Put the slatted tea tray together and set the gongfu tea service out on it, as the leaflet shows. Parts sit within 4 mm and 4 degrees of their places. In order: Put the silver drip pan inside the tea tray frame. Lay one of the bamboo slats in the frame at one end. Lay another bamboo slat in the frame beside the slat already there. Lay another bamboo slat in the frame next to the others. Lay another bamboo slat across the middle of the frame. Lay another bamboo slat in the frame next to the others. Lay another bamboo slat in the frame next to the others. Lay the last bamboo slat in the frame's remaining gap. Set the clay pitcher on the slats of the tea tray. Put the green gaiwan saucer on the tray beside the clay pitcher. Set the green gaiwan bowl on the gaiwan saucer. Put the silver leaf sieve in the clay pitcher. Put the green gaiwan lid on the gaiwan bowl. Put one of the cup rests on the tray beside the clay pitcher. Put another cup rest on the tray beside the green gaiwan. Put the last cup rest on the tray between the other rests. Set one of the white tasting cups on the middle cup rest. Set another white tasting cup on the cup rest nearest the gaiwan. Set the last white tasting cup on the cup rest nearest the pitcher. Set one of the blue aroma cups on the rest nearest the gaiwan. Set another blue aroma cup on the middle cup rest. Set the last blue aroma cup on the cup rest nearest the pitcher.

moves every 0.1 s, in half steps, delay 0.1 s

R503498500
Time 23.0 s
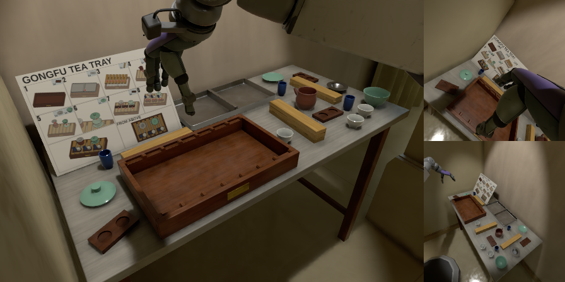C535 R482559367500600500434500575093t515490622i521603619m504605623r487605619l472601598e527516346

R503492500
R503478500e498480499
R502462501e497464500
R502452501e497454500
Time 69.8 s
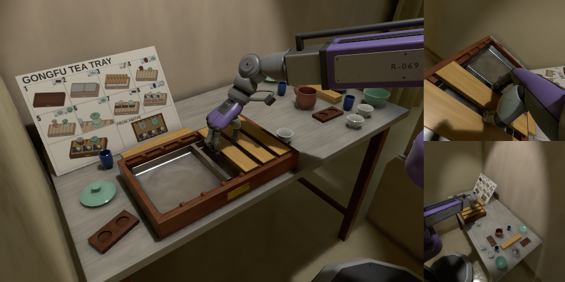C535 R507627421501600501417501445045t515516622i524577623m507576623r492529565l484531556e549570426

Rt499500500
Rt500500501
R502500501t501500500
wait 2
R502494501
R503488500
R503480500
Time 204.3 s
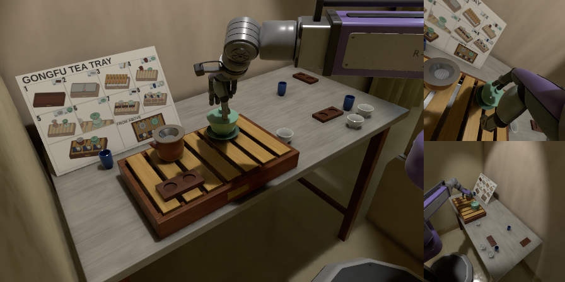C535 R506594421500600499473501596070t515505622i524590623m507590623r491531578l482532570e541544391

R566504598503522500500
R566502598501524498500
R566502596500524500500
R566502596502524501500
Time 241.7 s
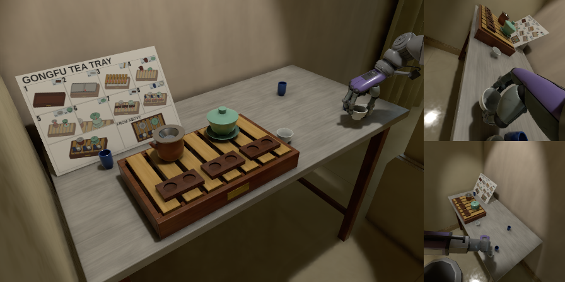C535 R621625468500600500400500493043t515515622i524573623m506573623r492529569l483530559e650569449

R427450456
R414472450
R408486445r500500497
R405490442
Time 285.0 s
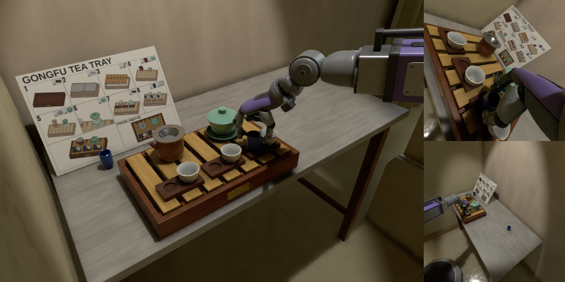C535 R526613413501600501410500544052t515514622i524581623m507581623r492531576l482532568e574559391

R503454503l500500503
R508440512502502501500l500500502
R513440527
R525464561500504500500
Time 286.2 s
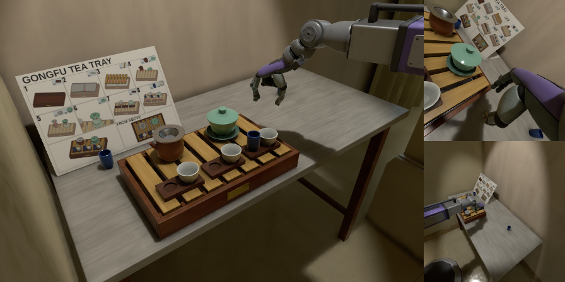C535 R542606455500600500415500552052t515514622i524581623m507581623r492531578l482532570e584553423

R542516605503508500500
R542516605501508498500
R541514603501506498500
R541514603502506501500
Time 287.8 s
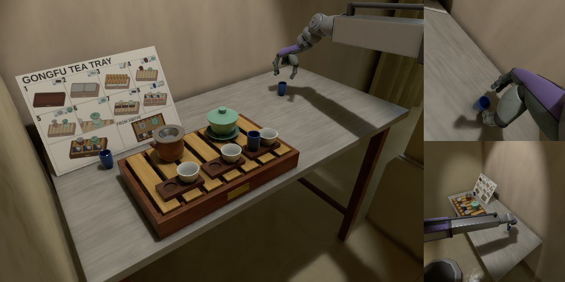C535 R571621533500600499425500566052t515514622i524581623m507581623r492531578l482532570e604566494

hold
hold
hold
hold
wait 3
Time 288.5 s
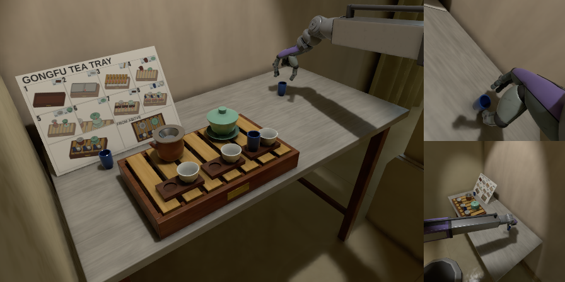C535 R572622533500600500425500566052t515514622i524581623m507581623r492531578l482532570e604568494

R500496497
hold
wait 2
R501510498
R500522497
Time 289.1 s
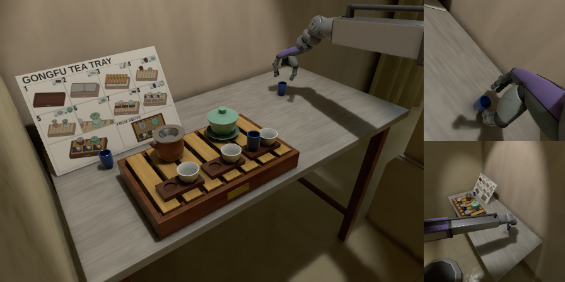C535 R571622533500600500425500566052t515514622i524581623m507581623r492531578l482532570e604568494

R500536497
R501540498
R500534500
R501522498
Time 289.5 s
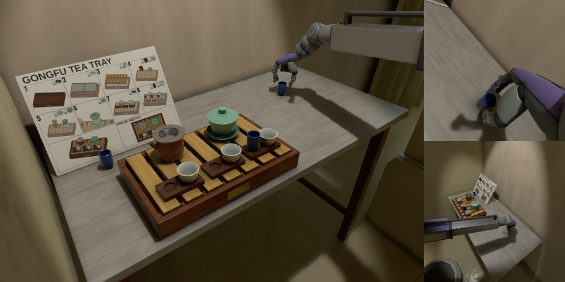C535 R571628533500600500425500566052t515514622i524581623m507581623r492531578l482532570e603574494

hold
hold
hold
Rt500503500i500496500m500496500
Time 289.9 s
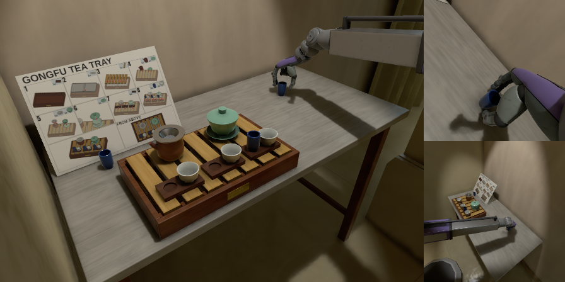C535 R571632533500600500425500566052t515514622i524581623m507581623r492531578l482532570e603577494

Rt500507500i500493500m500493500
Rt500510500i500490500m500490500
Rt500509500i500489500m500489500
Rt500506500m500495500
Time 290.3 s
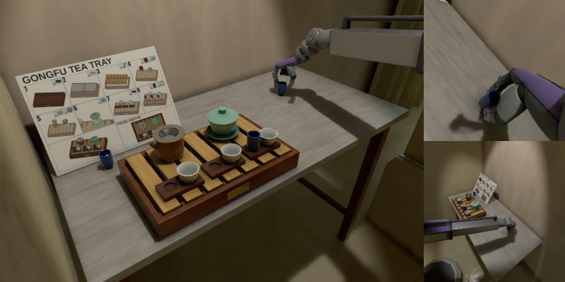C535 R571632533500600500425500566036t515521622i524572623m507572623r492531578l482532570e603577494

Rt500505500i500495500m500495500
Rt500502499i499499500m500498500
Rt501507497i499497499m499496498r500500497l501500498
Rt501511496i499494498m499494497r500499496l502499496
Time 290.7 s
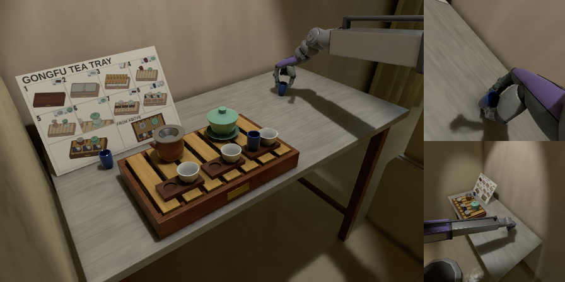C535 R571632533500600500425500566031t515523623i524569623m507569624r492531578l482532570e603577494

Rr500499496
R501498498t501512497i499493499m500494498r500499496l502499496
Rr500499496l502499496
R501488498r500499496l501499496
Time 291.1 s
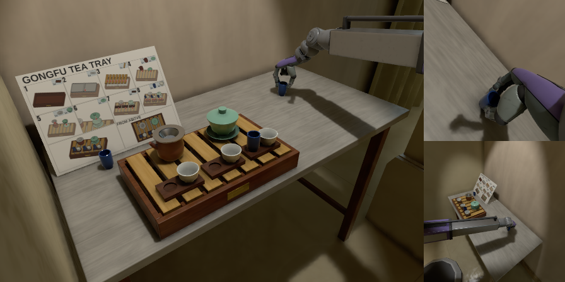C535 R571632533500600500425500566029t515524621i524568623m506567622r492530574l483531565e603577494

R501472498r500499496l501499496
R501448498m500494499r500499496
R501426498r500499496l501500498
R501410498r500499496l500501498
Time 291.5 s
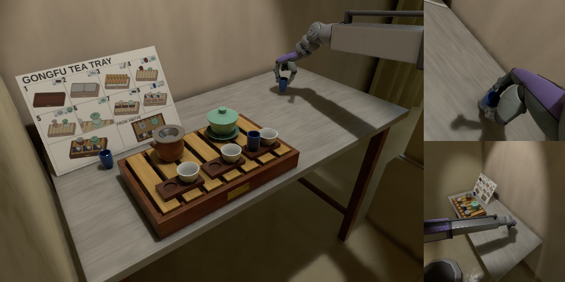C535 R571625533500600500425500566029t515524622i524568623m506567623r492529570l484530560e603572494

R500404497
R493404486t500512497r500500496l500501499
R486408470
R476422448r500500497l500501499
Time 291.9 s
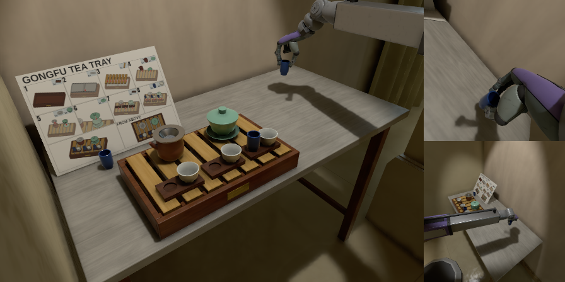C535 R570606531500600500425500566028t515524622i523568623m506567623r492528566l483531558e603556493

R463442426
R455464408
R450478399r500501498
R448488398
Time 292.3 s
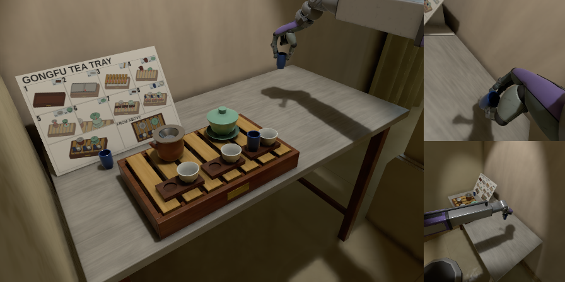C535 R562596515500600500425500566028t514524621i523568623m506567623r492528565l483531557e597545479

R448492398
R449492396
R449492396
R449492396
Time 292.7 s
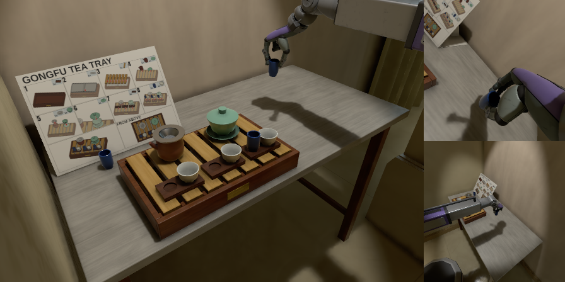C535 R551594494500600500425500566028t514524621i523568623m506567623r492529564l483531557e589544459

R448492398
R449490396
R449490396
R449492396
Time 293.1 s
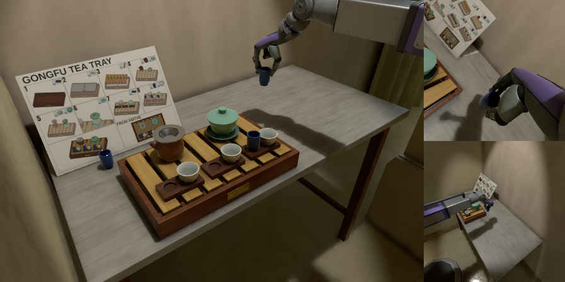C535 R540593473500600500425500566028t514524621i523568623m506567623r492529564l483531557e581543440

R448492398
R450492399
R451490397
R451490397
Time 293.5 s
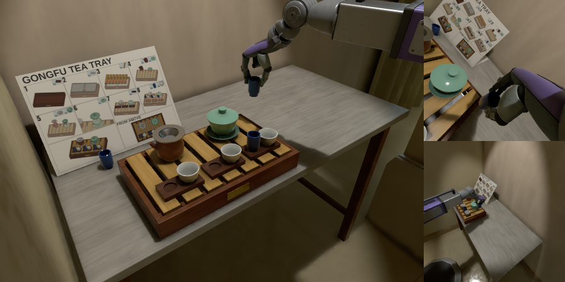C535 R529591451500600500425500566028t514524621i523568623m506567623r492529564l483531557e573542421

R450492399
R448492398
R449492396
R449490396
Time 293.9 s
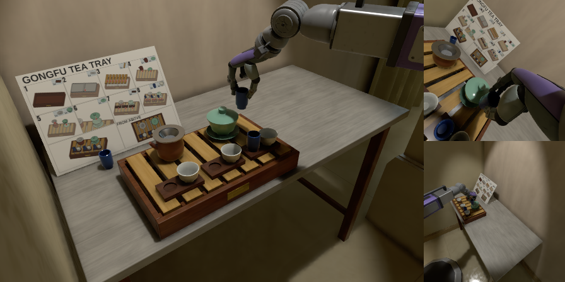C535 R518590430500600500425500566028t514524621i523568623m506567623r492529564l483531557e564541403

R451492397t501511498
R451496400
R451504400
R456524413
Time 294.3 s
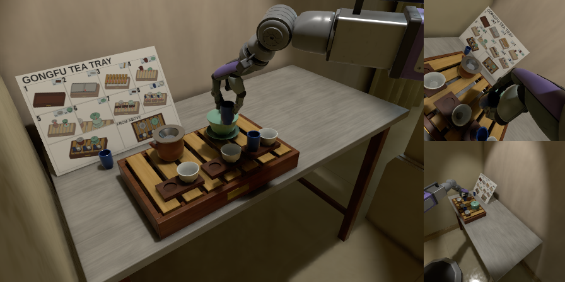C535 R507589409500600501425500566029t514524622i523568623m506567623r492529564l483531557e555540386

R466552429
R478570452
R488574474
R498564490
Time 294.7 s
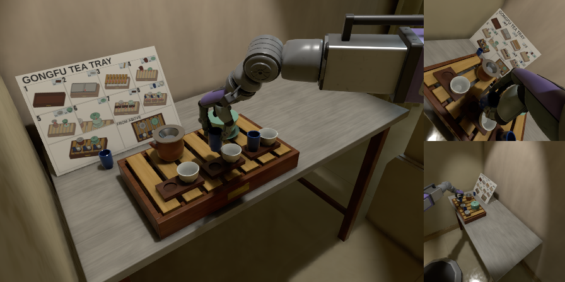C535 R501601396500600500425500566029t514524622i523567623m506567623r492529564l483531557e549547373

R501546498
R503524500
hold
R502500501
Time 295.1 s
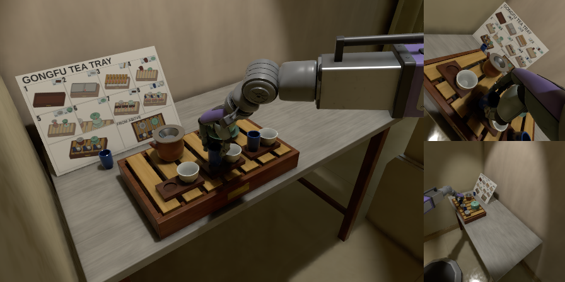C535 R500609395500600500425500566029t514524622i523567623m506567623r492529564l483531557e548556372

R502498501
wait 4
R503498503
hold
hold
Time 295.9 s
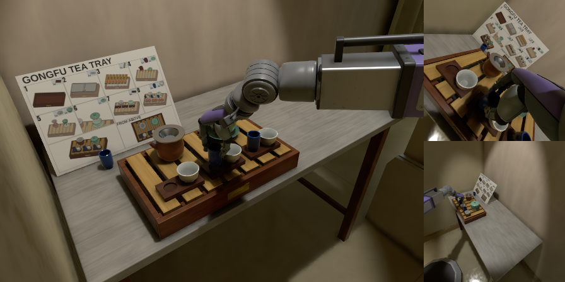C535 R500610395500600500425500566029t514524622i523567623m506567623r492529564l483531557e548557373

hold
R500502500498500499500
R499508502
R499512502498498499500
R502512501
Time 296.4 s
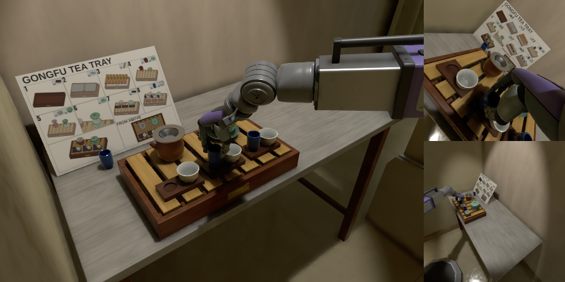C535 R500611395501600499425501566029t514524622i523567623m506567623r492529564l483531557e547557373

R502510501
R503506500
R503504500
R503500500
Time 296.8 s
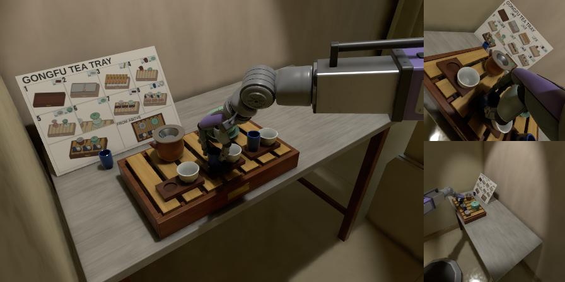C535 R500613395501600499424501565029t514524622i523567623m506567623r492529564l483531557e547559374

Rt502511497m500493497
hold
hold
hold
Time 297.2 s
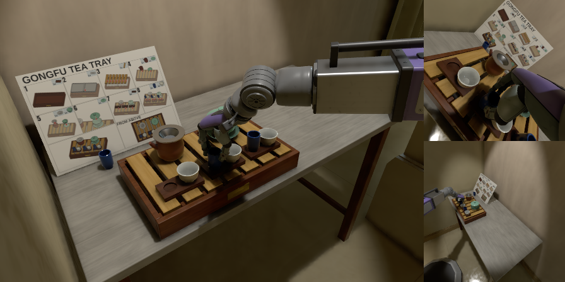C535 R500613395501600499424501565028t515524622i523567623m506567623r492529564l483531557e547559374

hold
R503500500
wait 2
Rt500508498i500495499m500496498
Rt500503500i500498500m500499500
Rt500499500i500501500m500501500r500499500
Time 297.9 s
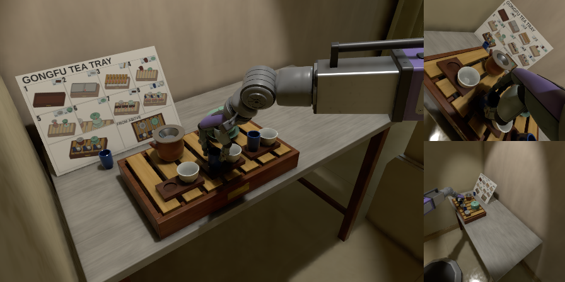C535 R500613395501600499424501565029t515524622i524567623m506567622r492529564l483531557e547559373

R502500501r500499500
Rt500499500i500501500m500501500r500500499
Rt500499500i500501500r500501500
Rt500497500i500503500m500503500
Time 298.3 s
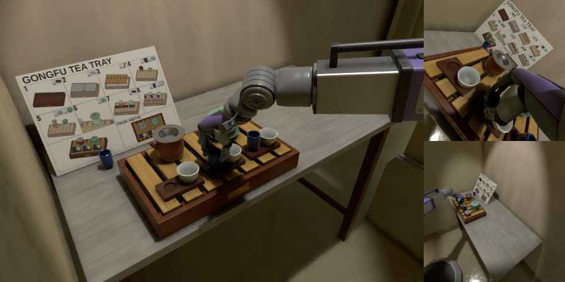C535 R500613395501600499424501565032t515522622i524569623m506569623r493528564l483531557e547559374

Rt500494500i500508500m500508500r500500503l500499504
Rt500491500i500511500m500511500r499499505l500500504
Rt500494500m500509500r499501509l500500509
Rt500498500l500500505
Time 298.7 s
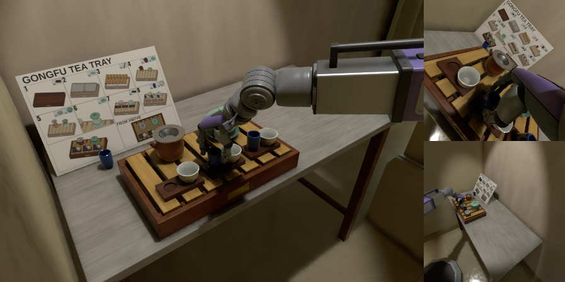C535 R500614395501600499424501565048t515515622i524578623m506578623r492528568l483531560e547560374

Rl500500506
Rr500501503l500500504
Rr500501503l500500504
R503494500l500501502
R503474500r500501502l500501502
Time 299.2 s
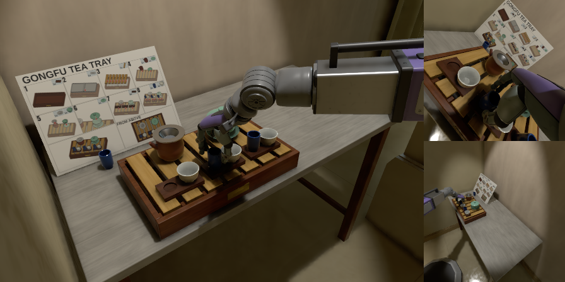C535 R500613395501600499424501565051t515514622i524581623m506581623r492531577l482531568e547559374

R502454501
R499440502l500501502
R492440503500498500500
R468444512500490500500
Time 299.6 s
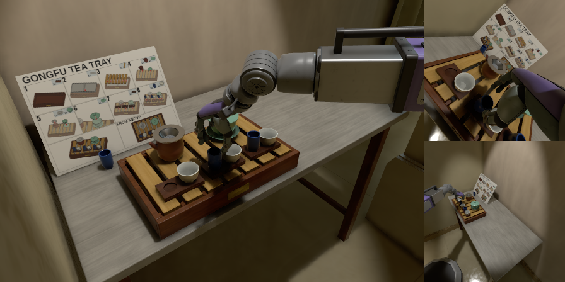C535 R500604395501600499424501565051t515514622i524581623m506581623r492531578l482532570e547553374

R446456523500482500500
R430476530499478502500
R426494531500476503500
R433502526500478503500
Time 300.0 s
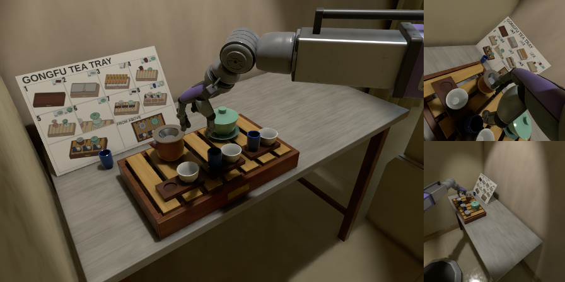C535 R488597400501600499417502555051t515514622i524581623m506581623r492531578l482532570e538546379

R446502523502482501500
R463500516502488501500
R479500509499492502500
R492500503499496502500
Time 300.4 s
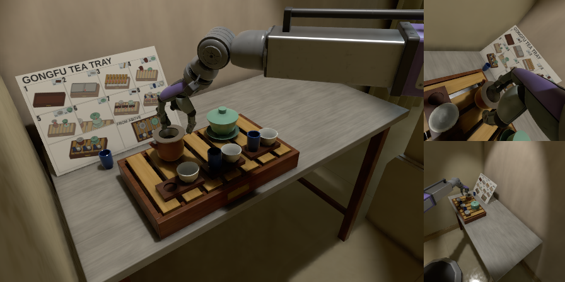C535 R477598404501600500411501545051t515514622i524581623m506581623r492531578l482532570e528547386

R499498502
hold
hold
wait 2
B507505500
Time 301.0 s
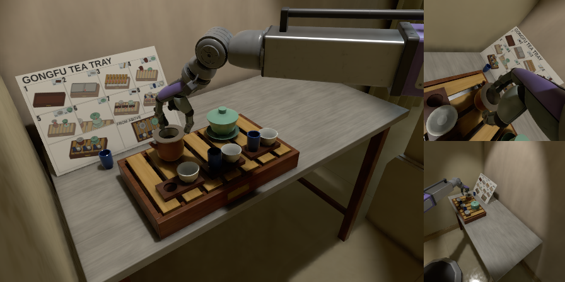C535 R476598404501600499410501544051t515514622i524581623m506581623r492531578l482532570e527547388

B519514500
B533523500
B542528500
B545531500
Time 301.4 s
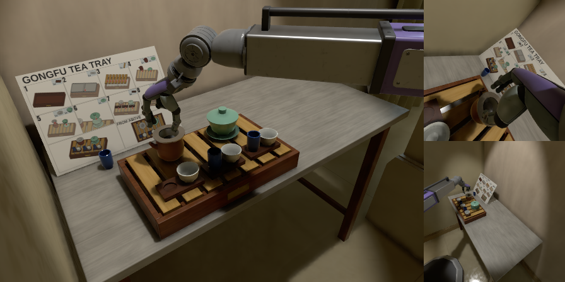C535 R468598406500600499410501544051t515514622i524581623m506581623r492531578l482532570e518547389

B542530500
B536525500
B525517500
B512508500
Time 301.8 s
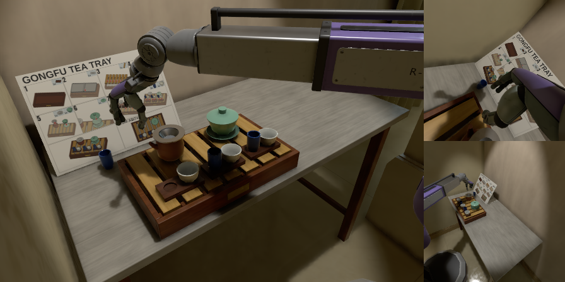C535 R447599411501600499410501544051t515514622i524581623m506581623r492531578l482532570e498547395

hold
hold
hold
hold
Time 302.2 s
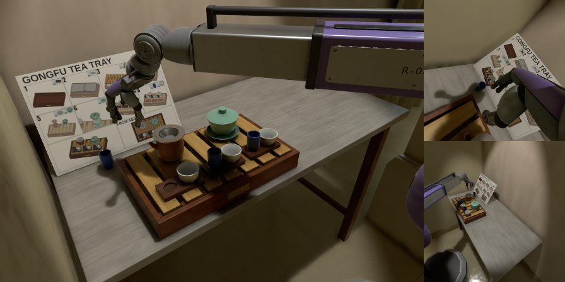C535 R444598412500600499410501544051t515514622i524581623m506581623r492531578l482532570e495547395

R488500505500496500500
R475500510500490500500
R452502519500484500500
R433508526502478501500
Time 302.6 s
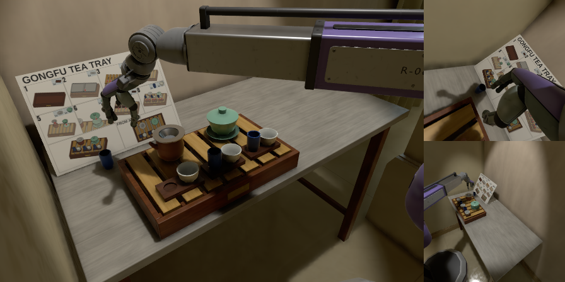C535 R440599414501600499408501540051t515514622i524581623m506581623r492531578l482532570e492547397

R421522530500476503500
R424540530499476502500
R441560523499480502500
R460570516500486503500
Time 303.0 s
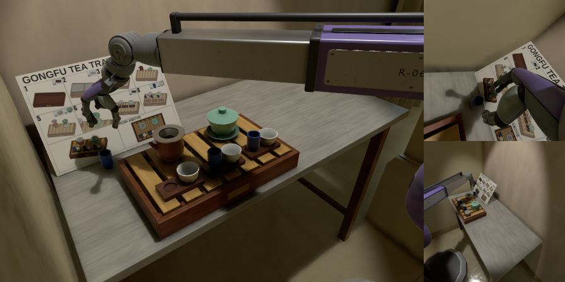C535 R424605420501600499403501524051t515514622i524581623m506581623r492531578l482532570e477551407

R481572507
R493564505502498501500
R502546501
R503528500
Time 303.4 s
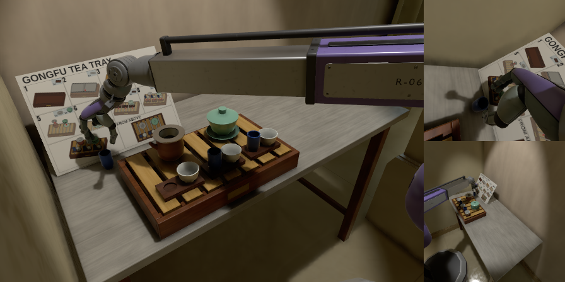C535 R420619421501600500402501519051t515514622i524581623m506581623r492531578l482532570e471564410

hold
R503502500
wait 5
R501494498
hold
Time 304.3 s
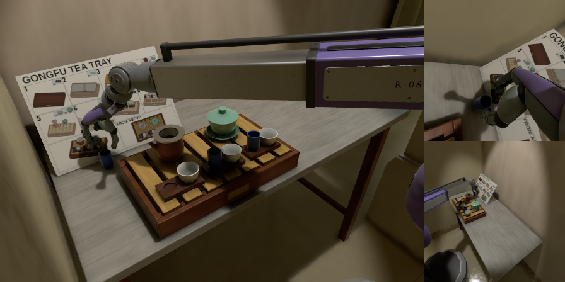C535 R420622421500600500402500520051t515514622i524581623m506581623r492531578l482532570e471568410

hold
hold
R502510501
R502522501499498502500
R500534500
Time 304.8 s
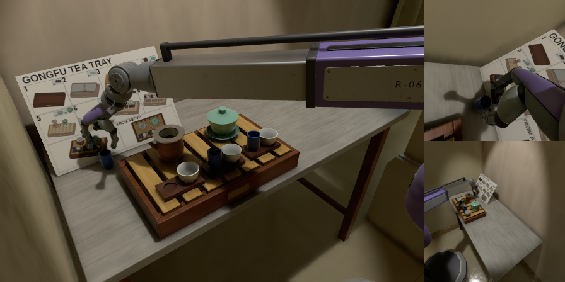C535 R420623421500600500402500520051t515514622i524581623m506581623r492531578l482532570e471568410

R502538501
R503534500
R503522500
R503510500
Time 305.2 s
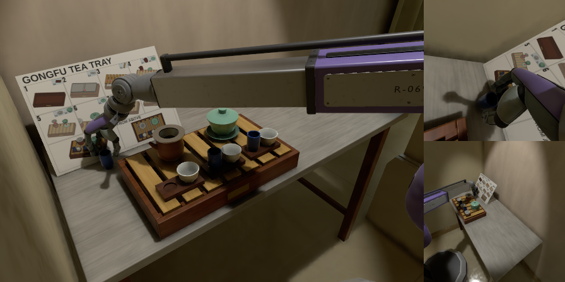C535 R419630421500600499402500519051t515514622i524581623m506581623r492531578l482532570e471575411

R503502500
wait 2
Rt500503500i500498500m500497500
Rt500506500i500494500m500493500
Rt500509500i500491500m500490500
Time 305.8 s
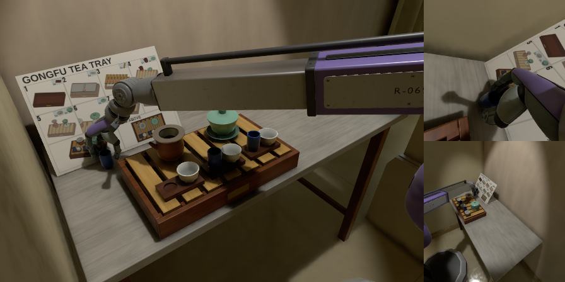C535 R420632421500600499402500519051t515515622i524581623m506580623r492531578l482532570e471577411

Rt500509500i500489500m500489500
Rt500507500i500493500m500490500
Rt500505500i500494500m500495500
Rt500500499i500498499m500500499
